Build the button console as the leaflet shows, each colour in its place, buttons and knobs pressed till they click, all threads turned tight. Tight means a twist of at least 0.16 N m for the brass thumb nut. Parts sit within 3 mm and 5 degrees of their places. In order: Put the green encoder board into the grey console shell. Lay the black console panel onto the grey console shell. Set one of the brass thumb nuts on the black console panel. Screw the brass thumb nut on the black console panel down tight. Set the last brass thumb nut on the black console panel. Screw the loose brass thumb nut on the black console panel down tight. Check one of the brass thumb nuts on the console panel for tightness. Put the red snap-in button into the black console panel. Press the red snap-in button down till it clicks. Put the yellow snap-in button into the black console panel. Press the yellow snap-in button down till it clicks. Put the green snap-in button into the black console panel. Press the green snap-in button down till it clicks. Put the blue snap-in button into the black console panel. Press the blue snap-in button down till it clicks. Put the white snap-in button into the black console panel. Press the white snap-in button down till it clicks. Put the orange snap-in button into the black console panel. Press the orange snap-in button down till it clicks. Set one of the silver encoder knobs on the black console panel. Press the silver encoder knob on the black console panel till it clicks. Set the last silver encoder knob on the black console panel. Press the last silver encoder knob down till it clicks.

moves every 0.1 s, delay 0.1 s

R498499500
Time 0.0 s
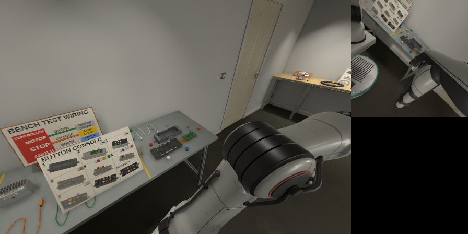C534 R605613326499600500424500565136t521485675i530648677m506649678r482650673l460647646e534544283 E452533

E509501
E532505
E565509
E598514
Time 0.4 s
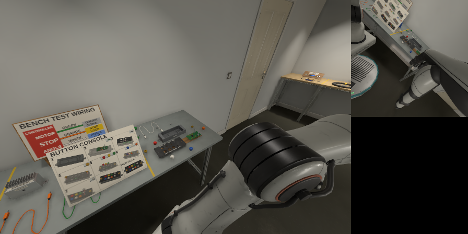C534 R612612319499600500429499570136t521485675i530648677m506649678r482650673l460647646e538543280 E456534

E622517
E634519
E633519
E618517
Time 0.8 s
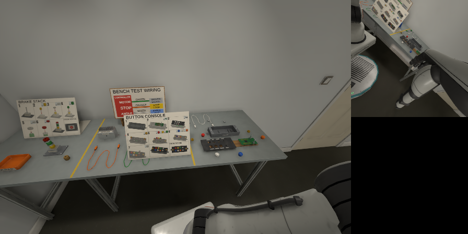C539 R644611250499600500473499596136t521485675i530648677m506649678r482650673l460647646e560541254 E486538

E589513
E554508
hold
hold
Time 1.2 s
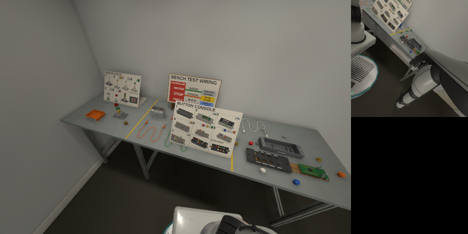C542 R643609196500600501510499599136t521485675i530648677m506649678r482650673l460647646e566540230 E507541

hold
hold
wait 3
B499494498
B498485494
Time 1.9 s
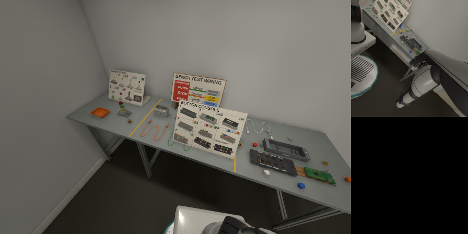C542 R642609194500600501512499599136t521485675i530648677m506649678r482650673l460647646e566540229 E508541

B497473490
B496463487
B495454483
B494448480
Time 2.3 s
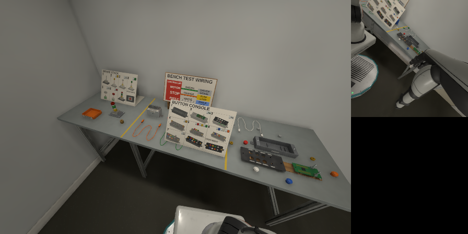C542 R642609193500600501512500599136t521485675i530648677m506649678r482650673l460647646e564540229 E508541

B493441477
B493438476
B492435476
R500500501 B492434476
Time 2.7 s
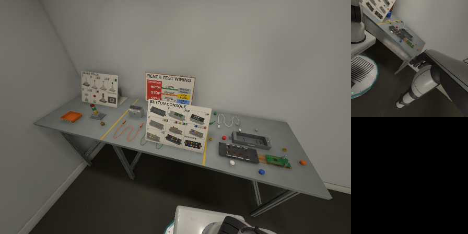C542 R642609194500600501512499599136t521485675i530648677m506649678r482650673l460647646e563540230 E508541

B492437476
B493440477
B493444479
B494451482
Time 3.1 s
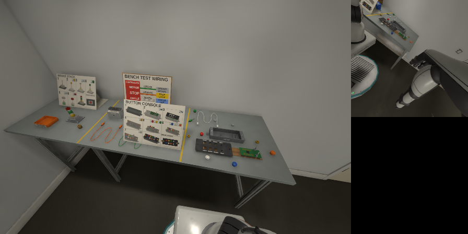C542 R642609193499600501512499599136t521484675i530648677m506649678r482650673l460647646e563540229 E508541

B495459484
B497469488
B498479492
B499490496
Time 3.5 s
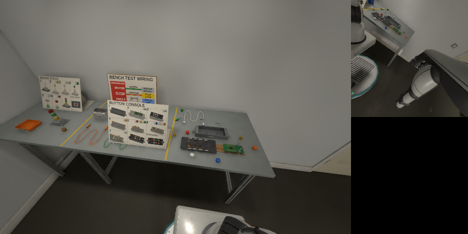C542 R642609194499600501512499599136t521484675i530648677m506649678r482650673l460647646e565540229 E508541

hold
hold
hold
hold
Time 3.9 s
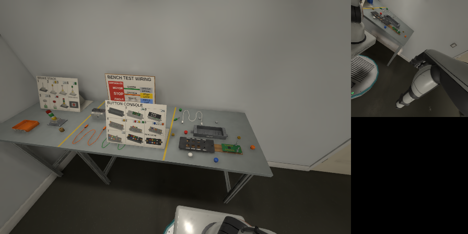C542 R642609194500600501512499599136t521484675i530648677m506649678r482650673l460647646e566540229 E508541

hold
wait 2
Ri499500500m500496500
Ri497500500m500472496r500482502l500495503
Ri494500500m501433475r500445491l503462510
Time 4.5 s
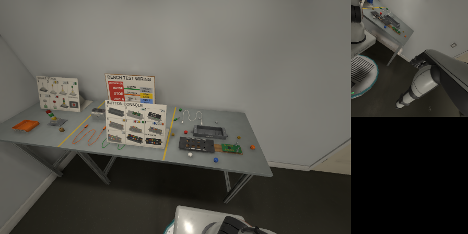C542 R642609193500600501512499599136t521485675i530648677m506648678r482650673l460647646e566540229 E508541

Ri493500499m502423441r502414454l509421491
Rm503448437r504431429l510417449
Rm502482457r502470439l505452434
Rr501495472l500491455
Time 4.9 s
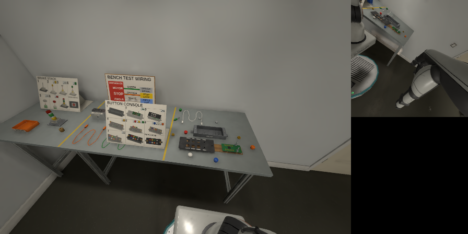C542 R642609193499600501512499599099t521484675i522644678m508565622r484561628l469565634e566540229 E508541

Rm500500495l499503482
Rt500501500i500501500r501500494l501501493
R504501510t500506501i500495500
R510502522t500511501i500490500l501500498
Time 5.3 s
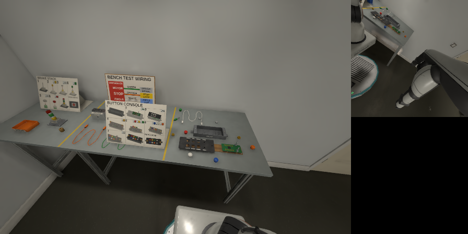C542 R642609193500600501512499599097t522485675i522643678m509562606r486556599l469556586e566540229 E508541

R515504536t500515501i500488500
R517506545500500501500t500513501i500489500
R517507549t499513500i499488500
R516507551t499512500i499489500
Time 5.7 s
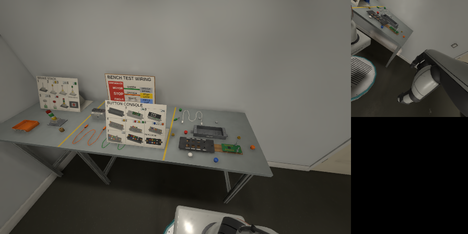C542 R648612208498600500512500599074t522500677i522630678m509562606r486557594l470555584e566539233 E508541

R513507552501500500500t500510500i500489500
R511507552t500510500i500491500
R509508553t500510500i500495500
R507508553501500500500t500499500
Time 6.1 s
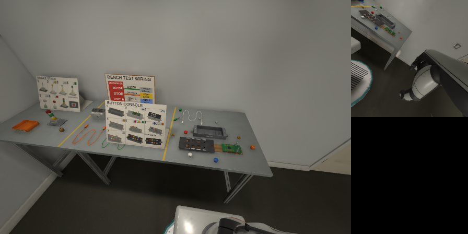C542 R654615230497600500512500599054t521514677i521615678m509562606r486557594l470555584e565537240 E508541

R505507552t501512499i501484498m500500497r500500497l500500498
R503508552502501500500t500501500i500499500m500499500r500500499l501500500
R500509553t500502500m500500501l500500501
R499510554502500500500
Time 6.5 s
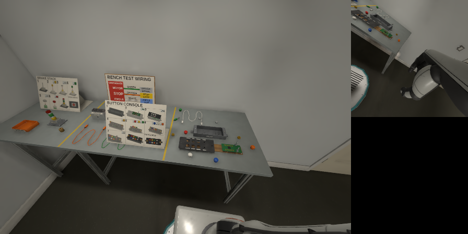C542 R656619253495600500512500599039t522523676i522605677m509562604r486557593l470555583e562536245 E508541

R497509553i500502500
R494509552
R491509552502500500500
R489509553
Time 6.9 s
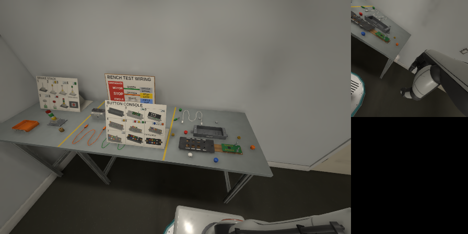C542 R655624276494600501512500599046t521520677i521612678m509562606r486557593l469556585e559535250 E508541

R487510552
R485510551501500500500
R483510549502500501500
R481510549
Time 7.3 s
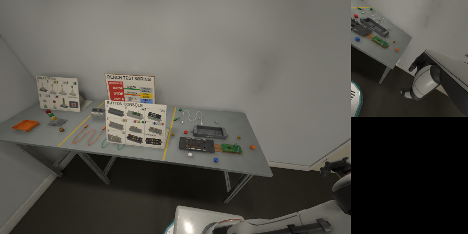C542 R649628299493600501512500599046t521520677i521612678m509562606r486557593l469556585e556535253 E508541

R478511548502501501500
R476510546
R474511545502500500500
R472511544502500500500
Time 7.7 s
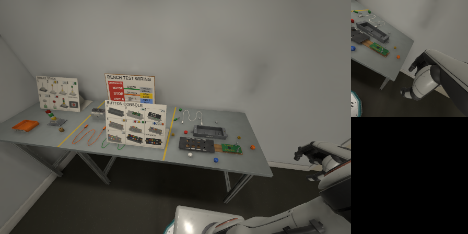C542 R640633320491600501513500599046t521520677i521612678m509562606r486557593l469556585e554534255 E508541

R470511544502500501500
R469511542
R467512540
R464512539502500501500
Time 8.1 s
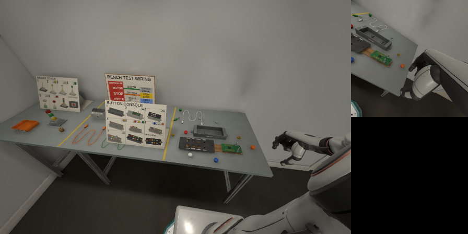C542 R627639338490600502512500599046t521520677i521612678m509562606r486557593l469556585e551534257 E508541

R464512536
R462513535
R463513532502501501500
R465513527
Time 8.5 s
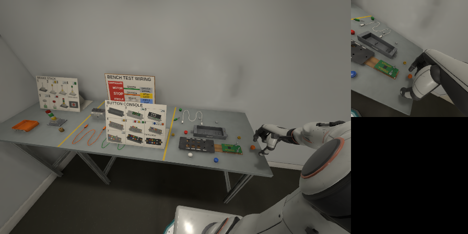C542 R611645355489599502512499599046t521520677i521612678m509562606r486557593l469556585e550534258 E508541

R473513519502500501500
R480513513
R489508507
hold
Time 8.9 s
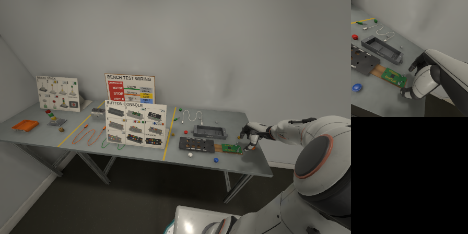C542 R598651364489599503513499599046t521520677i521612678m509562606r486557593l469556585e549534261 E508541

hold
hold
hold
hold
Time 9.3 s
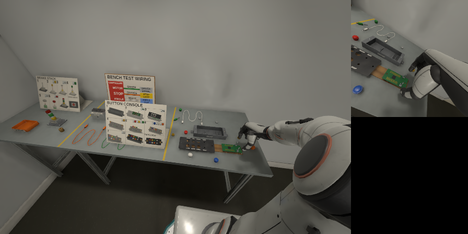C542 R597651364488599504513498599046t521520677i521612678m509562606r486557593l469556585e549534261 E508541

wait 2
R501504506t500504500i500497500
R501509513t501511499i501491499m500500498r500500499l501500499
R501514511t500503500i500498500m500500499r499500500l501500500
R501517506t500509499i500491499m500500499r500500499l501500499
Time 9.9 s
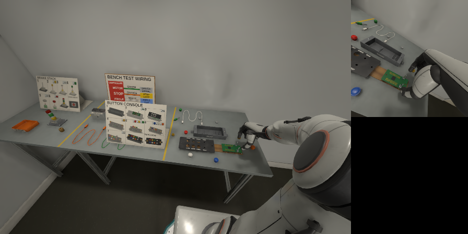C542 R597654367488599503513498599040t522525677i522609678m509562605r486557593l470556585e552535264 E508541

R500518501t499497500i499502500m500500501r500500501l500500501
R500518500t500497500
R500515499
R500511499
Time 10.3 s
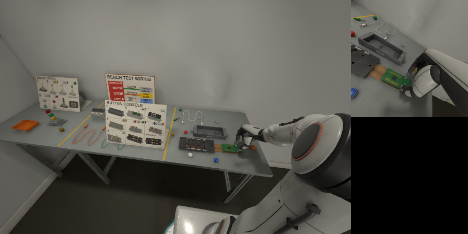C542 R598661369488599503513498599037t521527676i521607678m509562605r486557594l470555585e555536268 E508541

hold
Rl500500499
hold
hold
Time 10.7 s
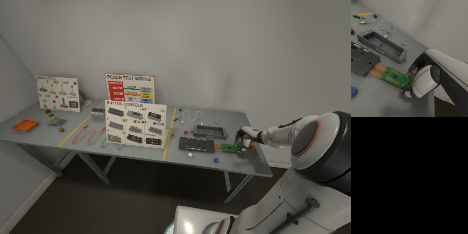C542 R598664369488599504513498599039t522525676i521608678m509562605r486557594l469555584e556537270 E508541

R500500499t499506500i500495500
R500500499501501500500t499511500i500490500
Rt500503500i500498500m500500499r500500499
Rt501505500i501496500m500500496r500500496l501501497
Rt500501500i500499500m500500501r499500500l501500500
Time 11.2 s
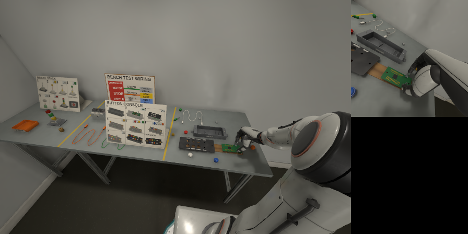C542 R598665369488599505514497599030t521531677i521603678m509562605r486557593l469556584e556537270 E508541

Rt500505499i500495499m500500498r500500498l501500499
Rm500500496r500501496l500501497
Ri500495499r500500496l501500496
Ri500496500m500500496r500500496l501501496
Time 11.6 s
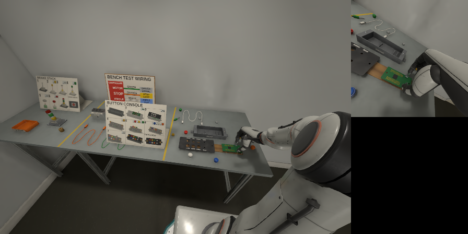C542 R598665369488599505514497599027t521533676i522601677m509562601r486558589l470557581e556537270 E508541

Rm500500496r500501496l500501497
Rt501505499i501495499m500500496
Rt501510499i501491499m500500496r500501497l500501497
R499497500t501511498i501489498m500500496r499501497l500501497
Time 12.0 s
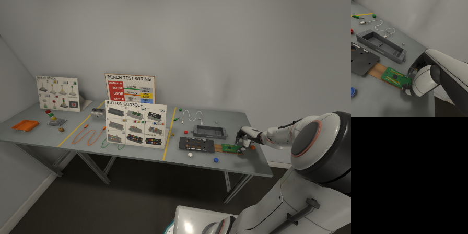C542 R598665369488599505514497599027t521533676i522600678m509562596r486558585l469558577e556537270 E508541

R497487503t501512498i501489498m500501496r499501497l500501497
R494476508i501488498m500501497r500501497l500501497
R489474515t501512498m500501497r500502497
R484477522500500501500m500501498
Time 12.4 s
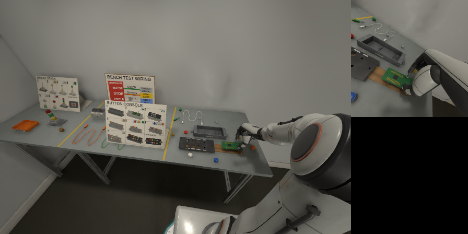C542 R596658371488599505514497599026t522534676i521600678m509563591r486559581l469559573e554536268 E508541

R481483527
R480488529500499502500
R479493529
R479495530501500501500
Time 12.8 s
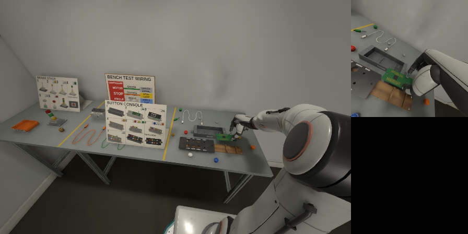C542 R587651383487599504513498599027t522534676i521600678m509564589r486560580l469559573e552536269 E508541

R478498530502500501500
R479500530502500502500
R481504527
R484506523
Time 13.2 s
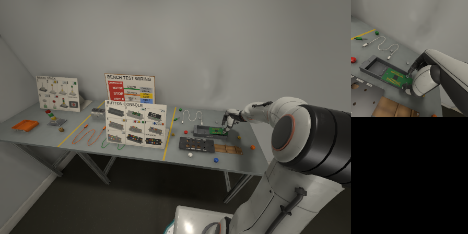C542 R578651397485599504513498599027t522534676i521600678m509564589r486560580l469559573e553538276 E508541

R488508516
R493509510
R497512504
R500513500501500501500
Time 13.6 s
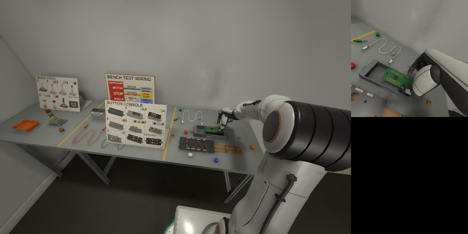C542 R573656403485599505513497599027t522534676i521600678m509564589r486560580l469559573e553540283 E508541

R500512499
R500509499
R500504498
Rt500512498
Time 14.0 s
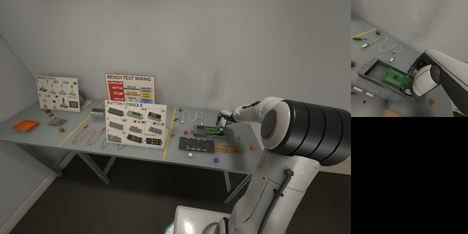C542 R573661403484599505513497599027t522534676i521600678m509564589r486560580l469559573e554541286 E508541

hold
hold
R500502499501500500500
R499505498
